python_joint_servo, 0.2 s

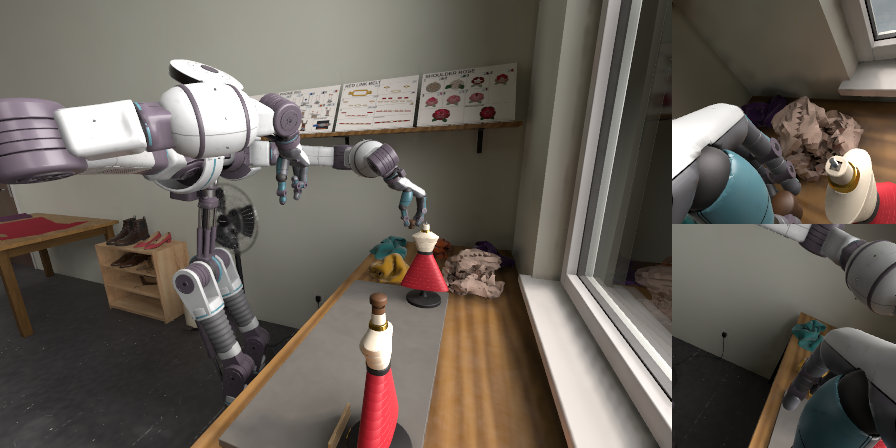R joints 131 84 -109 134 -56 66 157, 375 -238 1240, -18 5 -98, 29 96 -1, 31, tips 22 22 154, 21 94 155, 9 54 92. L joints 95 22 -88 93 49 -101 103, 752 -4 1104, 0 0 -100, -81 -58 1, 19, tips 21 -35 153, 35 -74 155, 8 -75 154. Torso joints 554. Base. Camera 639 -1113 1378, -14 96 -25, 99 14 -4
right.servo_j([2.285, 1.459, -1.895, 2.346, -0.974, 1.151, 2.746])
right.gripper.move(0.031)
right.move_thumb(0.022, 0.022, 0.154)
right.move_index(0.021, 0.094, 0.155)
right.move_middle(0.009, 0.054, 0.092)
left.servo_j([1.654, 0.377, -1.527, 1.629, 0.862, -1.757, 1.805])
left.gripper.move(0.019)
left.move_thumb(0.021, -0.035, 0.153)
left.move_index(0.035, -0.074, 0.155)
left.move_middle(0.008, -0.075, 0.154)
torso.move(0.554)
base.move(0.000, 0.000, 0.000)

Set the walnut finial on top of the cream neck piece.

right.servo_j([2.284, 1.459, -1.896, 2.346, -0.975, 1.149, 2.745])
right.move_thumb(0.022, 0.023, 0.154)
right.move_index(0.021, 0.093, 0.155)
left.servo_j([1.694, 0.331, -1.504, 1.567, 0.891, -1.777, 1.770])
left.gripper.move(0.004)
left.move_thumb(0.024, -0.053, 0.148)
left.move_index(0.033, -0.064, 0.152)
left.move_middle(0.008, -0.069, 0.151)
